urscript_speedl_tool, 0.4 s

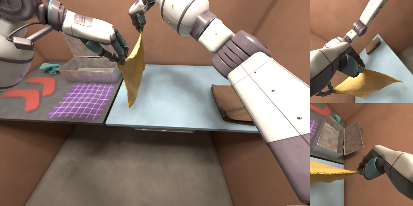R -89 187 792, 8 89 45, -84 -18 51, 0, tips 17 58 150, 31 65 154, 5 64 153. L -138 191 386, 23 89 39, -97 26 -2, 0, tips 18 -55 151, 29 -67 154, 6 -66 154. Base. Head 3 49. Camera 1405, 0 75 66, 100 0 0

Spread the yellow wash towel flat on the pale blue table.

speedl(in_tool([0.000, 0.000, 0.000, 0.00, 0.00, 0.00]), a=5) # right
rq_move(255) # right
set_thumb([0.000, 0.000, 0.000]) # right
set_index([0.000, 0.000, 0.000]) # right
set_middle([0.000, 0.000, 0.000]) # right
speedl(in_tool([0.000, 0.000, 0.000, 0.00, 0.00, 0.00]), a=5) # left
rq_move(255) # left
set_thumb([0.000, 0.000, 0.000]) # left
set_index([0.000, 0.000, 0.000]) # left
set_middle([0.000, 0.000, 0.000]) # left
set_base([0.000, 0.000, 0.000])
set_head([0.00, 0.00])
